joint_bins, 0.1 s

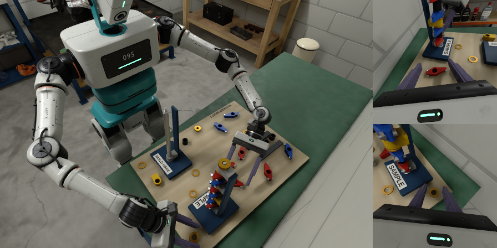R joints 75 32 -87 55 -76 41 -33, 713 -162 40, 47 47 -74, 71 -70 0, 51. L joints 72 30 -84 51 -46 50 -76, 665 92 64, 28 -77 -57, -94 -34 0, 88. Torso joints 380. Base. Camera 832 -311 835, -49 43 -76, 66 76 1

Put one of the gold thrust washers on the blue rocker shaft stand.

128 128 128 128 128 128 128 101 128 128 128 128 128 128 128 175 128 128 128 128
